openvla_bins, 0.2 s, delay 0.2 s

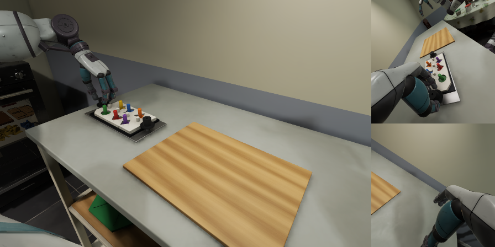R 383 70 157, -3 86 52, 60 -40 69, 119, tips 21 -14 152, 30 130 154, 6 130 155. L -325 -101 753, -3 85 52, -93 -21 30, 32, tips 21 -32 153, 34 -84 155, 9 -84 154. Camera 362, 3 -86 -51

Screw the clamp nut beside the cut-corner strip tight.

128 128 128 128 128 128 255 128 128 128 128 128 128 128 128 128 129 128 129 127 143 136 69 128 128 128 128 128 128 128 128 128
